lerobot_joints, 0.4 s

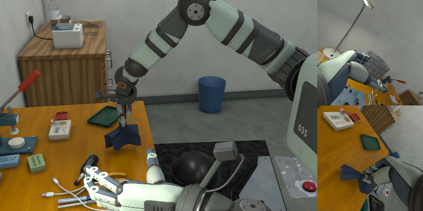R joints 127 8 -16 92 21 -25 64, 505 -439 101, 1 14 -99, 1 -99 -14, 2, tips 12 28 106, 20 42 106, 6 44 106, -8 35 51. L joints 138 47 13 128 -45 27 7, 523 111 334, 32 -95 3, -95 -32 4, 81, tips 13 10 103, 18 -89 104, 3 -89 105, -11 -90 102. Torso joints 656. Camera 527 520 628, -13 -89 -44, -99 14 0
{"right_j1.pos": 127.5, "right_j2.pos": 7.8, "right_j3.pos": -16.3, "right_j4.pos": 91.9, "right_j5.pos": 21.0, "right_j6.pos": -25.0, "right_j7.pos": 63.5, "right_grip.pos": 2, "right_thumb_x.pos": 12.1, "right_thumb_y.pos": 28.4, "right_thumb_z.pos": 105.8, "right_index_x.pos": 20.0, "right_index_y.pos": 41.9, "right_index_z.pos": 105.5, "right_middle_x.pos": 5.7, "right_middle_y.pos": 43.6, "right_middle_z.pos": 106.0, "right_ring_x.pos": -8.1, "right_ring_y.pos": 34.9, "right_ring_z.pos": 51.4, "left_j1.pos": 137.8, "left_j2.pos": 46.8, "left_j3.pos": 13.5, "left_j4.pos": 128.4, "left_j5.pos": -45.2, "left_j6.pos": 27.3, "left_j7.pos": 7.0, "left_grip.pos": 100, "left_thumb_x.pos": 12.6, "left_thumb_y.pos": 10.3, "left_thumb_z.pos": 103.3, "left_index_x.pos": 17.8, "left_index_y.pos": -89.0, "left_index_z.pos": 104.3, "left_middle_x.pos": 3.3, "left_middle_y.pos": -89.5, "left_middle_z.pos": 105.3, "left_ring_x.pos": -10.6, "left_ring_y.pos": -90.1, "left_ring_z.pos": 102.1, "t1.pos": 655.9}

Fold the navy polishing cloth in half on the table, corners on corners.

{"right_j1.pos": 124.7, "right_j2.pos": 12.2, "right_j3.pos": -16.9, "right_j4.pos": 88.3, "right_j5.pos": 18.5, "right_j6.pos": -25.4, "right_j7.pos": 61.7, "right_grip.pos": 0, "right_thumb_x.pos": 12.7, "right_thumb_y.pos": 36.8, "right_thumb_z.pos": 103.7, "right_index_x.pos": 18.9, "right_index_y.pos": 38.0, "right_index_z.pos": 104.5, "right_middle_x.pos": 5.3, "right_middle_y.pos": 40.3, "right_middle_z.pos": 104.5, "right_ring_x.pos": -8.1, "right_ring_y.pos": 34.9, "right_ring_z.pos": 51.4, "left_j1.pos": 137.8, "left_j2.pos": 46.8, "left_j3.pos": 13.5, "left_j4.pos": 128.4, "left_j5.pos": -45.2, "left_j6.pos": 27.3, "left_j7.pos": 7.0, "left_grip.pos": 100, "left_thumb_x.pos": 12.6, "left_thumb_y.pos": 10.3, "left_thumb_z.pos": 103.3, "left_index_x.pos": 17.8, "left_index_y.pos": -89.0, "left_index_z.pos": 104.3, "left_middle_x.pos": 3.3, "left_middle_y.pos": -89.5, "left_middle_z.pos": 105.3, "left_ring_x.pos": -10.6, "left_ring_y.pos": -90.1, "left_ring_z.pos": 102.1, "t1.pos": 655.9}
